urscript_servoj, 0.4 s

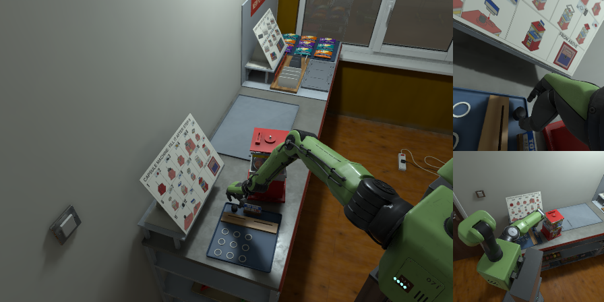R joints -64 69 69 -20 139, 81 -707 63, 1 -2 -100, 19 -98 2, 25, tips 15 19 124, 15 74 125, 6 44 75, -10 40 66. Torso joints 845. Base. Camera 622 33 1210, -42 -61 -67, -82 58 -2
servoj([-1.1087, 1.1957, 1.2125, -0.3465, 2.4187])
rq_move(189)
set_thumb([0.015, 0.019, 0.124])
set_index([0.015, 0.074, 0.125])
set_middle([0.006, 0.044, 0.075])
set_ring([-0.010, 0.040, 0.066])
set_torso([0.845])
set_base([0.000, 0.000, 0.0000])

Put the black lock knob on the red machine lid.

servoj([-1.0685, 1.1665, 1.1784, -0.3162, 2.3506])
rq_move(188)
set_thumb([0.015, 0.018, 0.124])
set_index([0.015, 0.075, 0.125])
